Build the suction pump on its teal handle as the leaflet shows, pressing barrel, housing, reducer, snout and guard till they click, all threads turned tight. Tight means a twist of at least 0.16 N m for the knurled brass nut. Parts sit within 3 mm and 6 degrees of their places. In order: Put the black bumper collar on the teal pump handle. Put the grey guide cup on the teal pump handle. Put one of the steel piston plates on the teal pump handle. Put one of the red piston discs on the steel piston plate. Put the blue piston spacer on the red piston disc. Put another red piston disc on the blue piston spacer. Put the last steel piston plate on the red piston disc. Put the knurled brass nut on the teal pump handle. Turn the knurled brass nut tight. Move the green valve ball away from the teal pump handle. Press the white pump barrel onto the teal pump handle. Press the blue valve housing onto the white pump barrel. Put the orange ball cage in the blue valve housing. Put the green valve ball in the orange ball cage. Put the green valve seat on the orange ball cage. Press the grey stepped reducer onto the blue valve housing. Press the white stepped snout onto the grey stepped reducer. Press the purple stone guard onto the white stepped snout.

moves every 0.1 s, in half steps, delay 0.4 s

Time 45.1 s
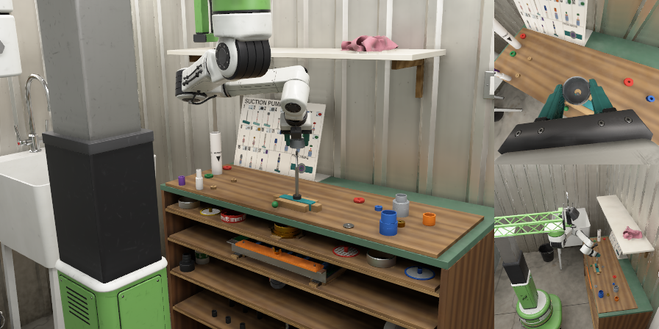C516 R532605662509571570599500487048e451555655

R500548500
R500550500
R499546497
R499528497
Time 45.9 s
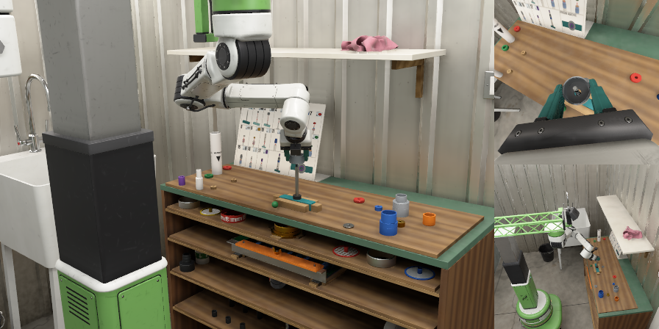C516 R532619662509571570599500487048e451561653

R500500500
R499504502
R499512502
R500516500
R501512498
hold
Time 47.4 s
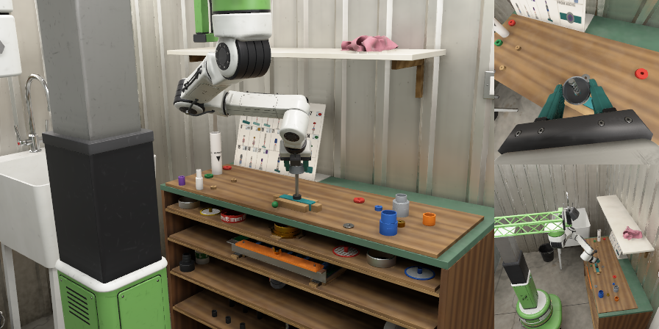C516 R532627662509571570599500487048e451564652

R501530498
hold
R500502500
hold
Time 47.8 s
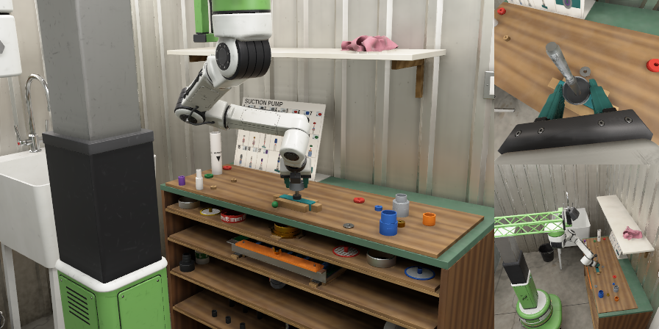C516 R532642662509571570599500487048e452571649

hold
R500500500500500500515
hold
hold
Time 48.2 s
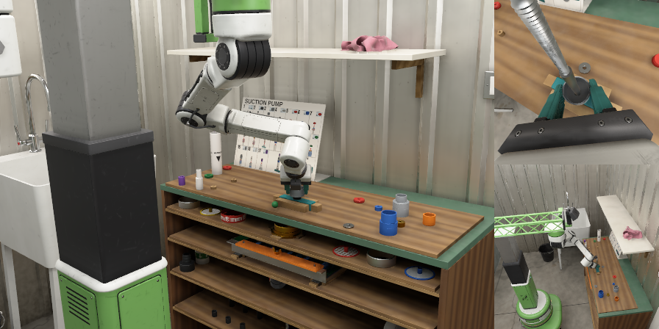C516 R532645662509571570599500487048e453573648

hold
hold
hold
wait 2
R496478479
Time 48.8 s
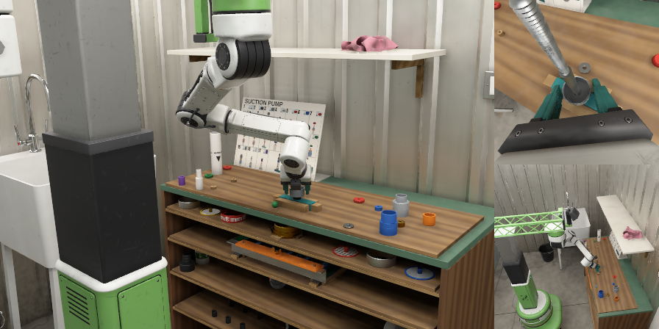C516 R532646662509571570599500487062e453573648

R494454458
R494432450495504501500
R494422458486508504500e483466509
R498416480478514506500e473442515
R504416505471520506500e470418520
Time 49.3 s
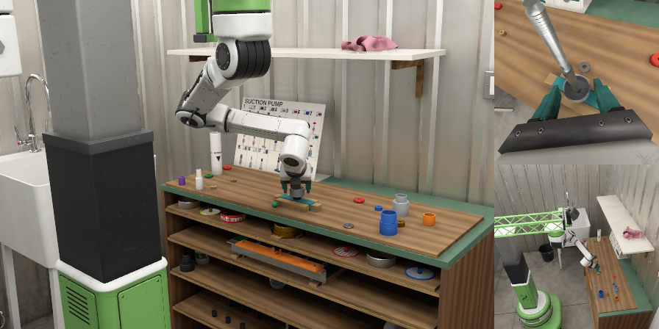C516 R531643659509571570599500487063e452573648

R512422532468524507500e474402522
R519432552467524509500e481400521
R527456573469524510500e495416520
R536482587469524510500e511452518
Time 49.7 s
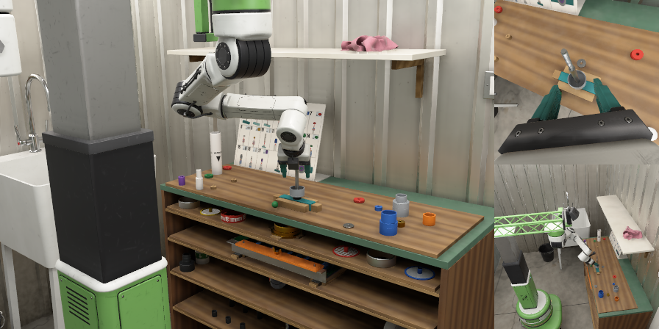C516 R531626653512579560598501479063e449565650

R535518589471526511500e523490516
R531550580472526512500e538514517
R522576559473526515500
R514592536475526516500
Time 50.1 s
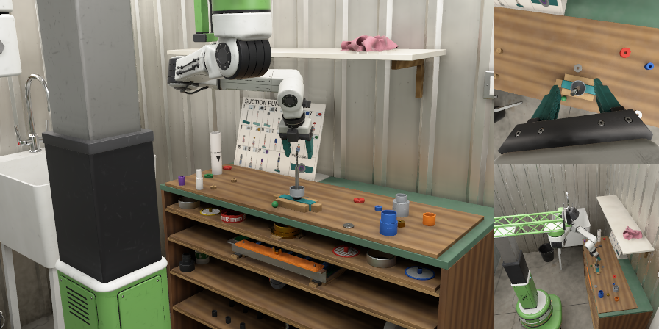C516 R535615664514591539593501462063e446546655

R505596512478528515500
R499594497480526514500
R497582489484522512500
R496570486488516509500
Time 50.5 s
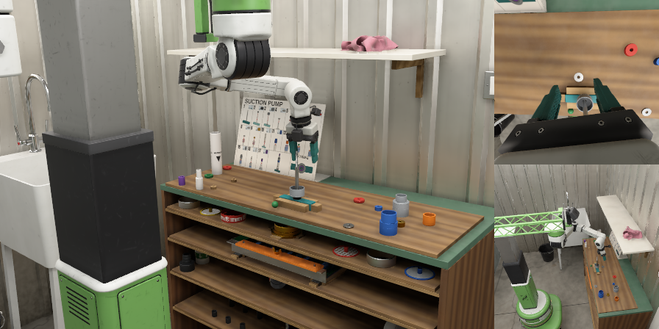C516 R540627679510598517584501446063e454547659

R494554490494510506500
R496540495498506503500
R498522499
hold
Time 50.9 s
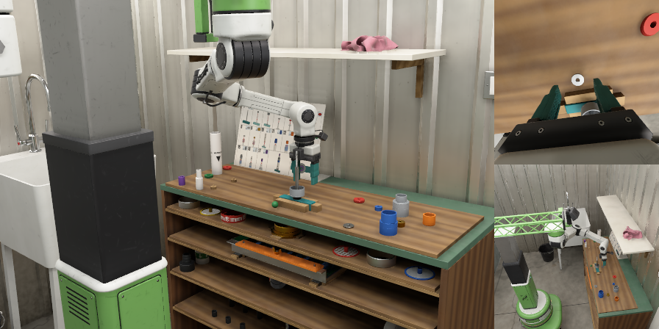C516 R540645678502600502573500432063e463556660

hold
hold
R500510500500500500485
R498522499
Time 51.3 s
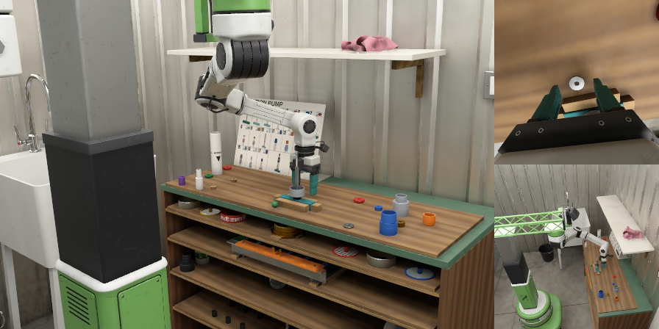C516 R540652677500600500570500429063e466561659

R499528497
R500524500
R501514498
R500506500
hold
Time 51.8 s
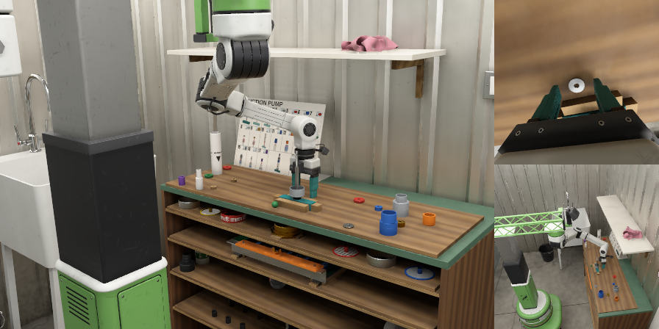C516 R540656677500600500570500429063e467563659

hold
hold
hold
hold
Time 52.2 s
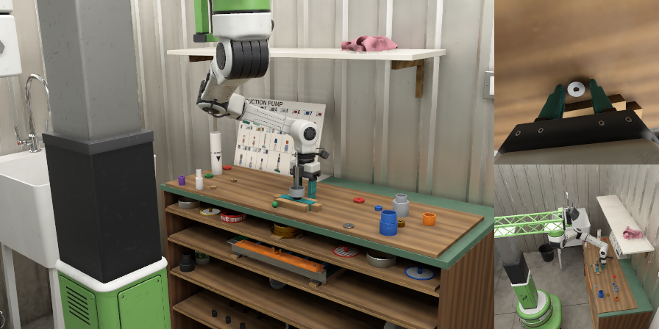C516 R540658677500600500570500429048e468565658

R500498500500500500460
R500498500500500500460
R500498500500500500460
hold
R498500499500500500460
R498500499500500500467
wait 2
R500486500500498500500
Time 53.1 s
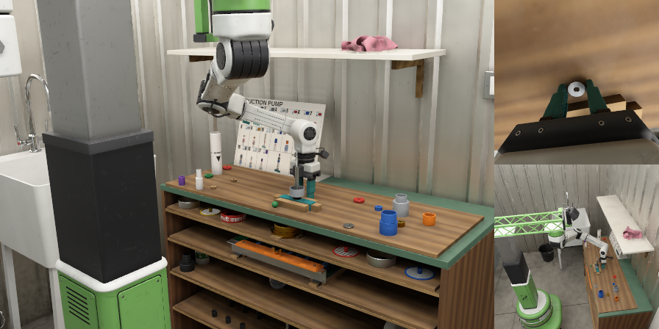C516 R540658677500600500570500429033e468565658

R498458503500494500500e491472508
R492430507500486500500e478456510
R482412511500476500500e468452507
R472406512500468500500e460452502
R466404511498462499500e454446499
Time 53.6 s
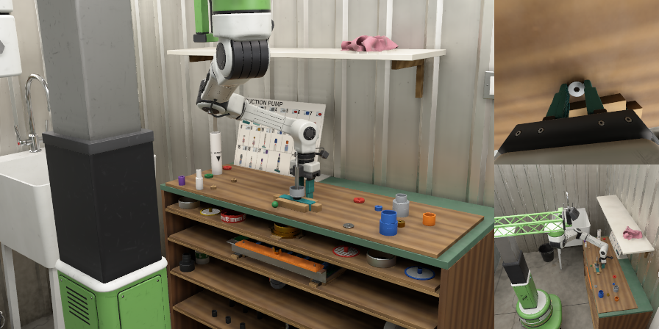C516 R540657677500600500571500429031e467564658

R464402507498462499500e455450495
R464398503499462502500e454448492
R465398494499462502500e457466487
R468396487499462502500e454476483
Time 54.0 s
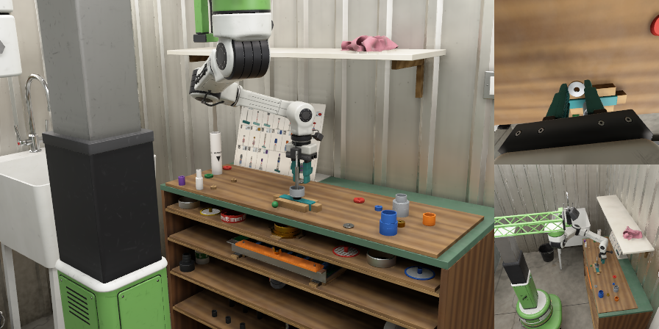C516 R536641679500600500581500441031e461555660

R478402474500464500500e465486485
R493412459500466500500e480490491
R510436446499466502500e498502499
R524464438499468502500e514500508
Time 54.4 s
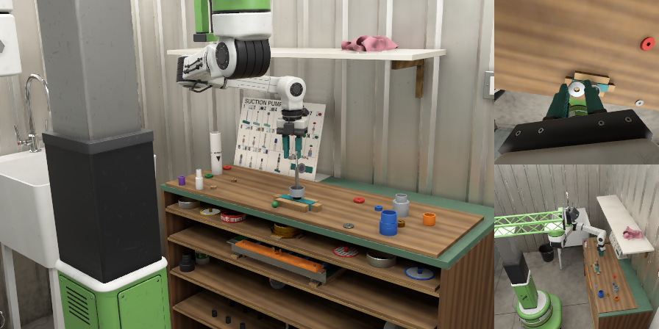C516 R529620680500600500594500466031e451545658

R528496438500470500500e517498510
R523522448498472499500e515508506
R514536467498478499500
R507538483500486500500
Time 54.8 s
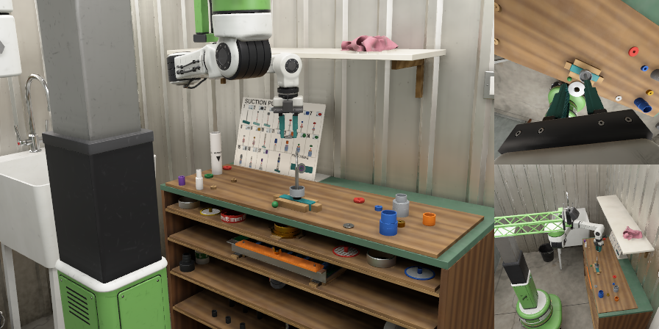C516 R527602672500600500600500491031e446543656

R504526493
R501512498
hold
R500500500
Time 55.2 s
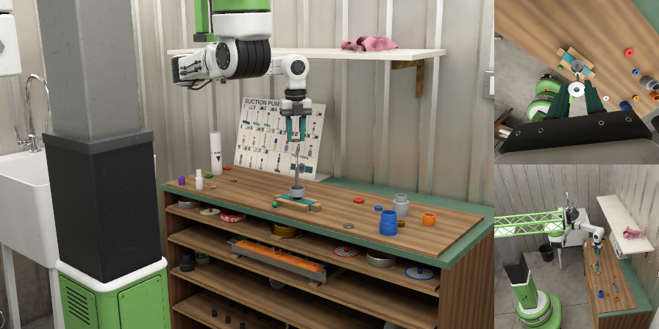C516 R531604662500600500599500511031e449545657

hold
hold
R498504499
R497510501
R497518501
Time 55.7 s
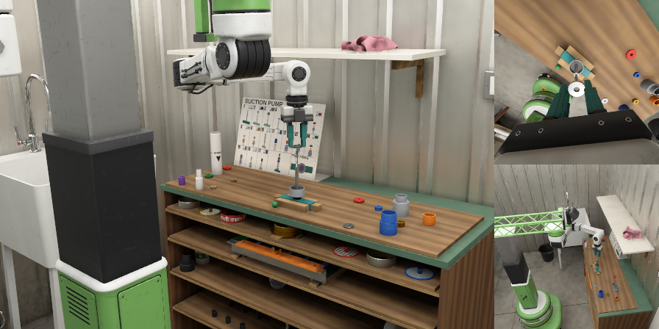C516 R532608661500600500599500513031e449547657

R500526500
R500534500
R500538500
R500546500
R501550498
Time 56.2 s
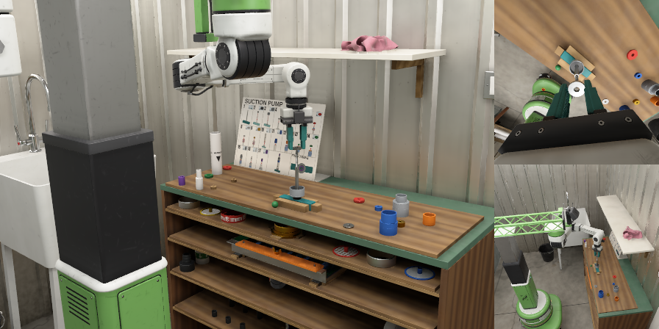C516 R531610661500600500599500513031e449548656

R500540500
R500526500
hold
hold
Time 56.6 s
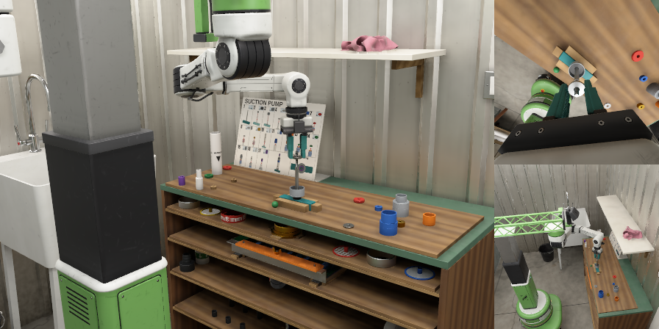C516 R532618661500600500599500513031e449553655

R499502497500500500523
hold
hold
hold
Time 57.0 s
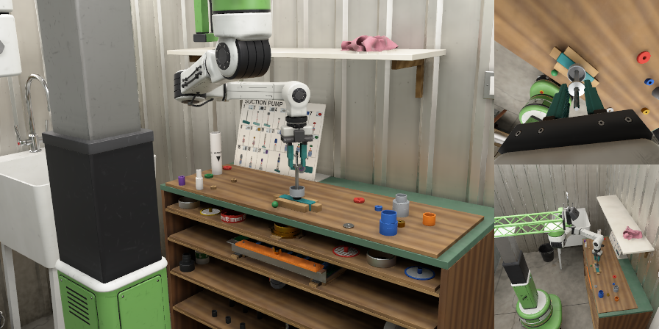C516 R532624661500600500599500513030e450556654

hold
R500500500
hold
hold
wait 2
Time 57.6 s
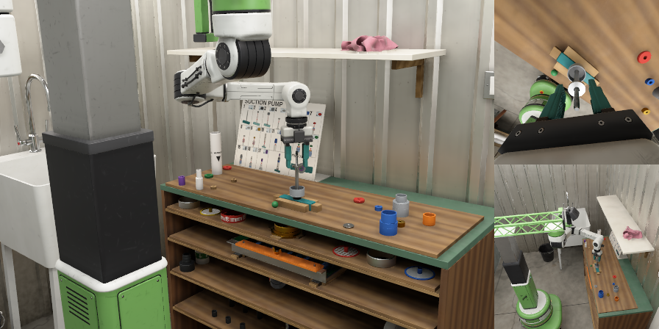C516 R532625661500600500599500513049e450557654

R500468500
R500438500
R500424500e498454512
R502430497500498500500
R516438484500488500500
R531446469498478499500
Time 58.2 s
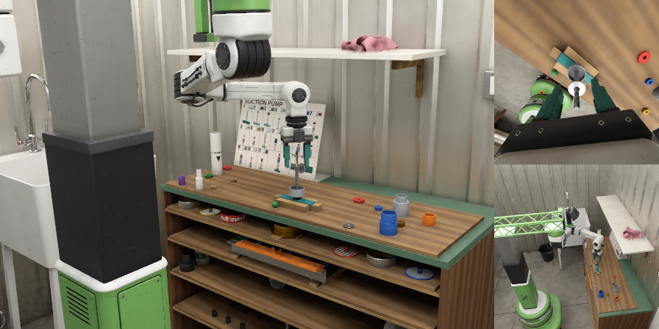C516 R532623661500600500599500513054e450556654

R548460456499468502500
R557476448499462502500
R567498444500460500500e573512525
R571518444500460500500
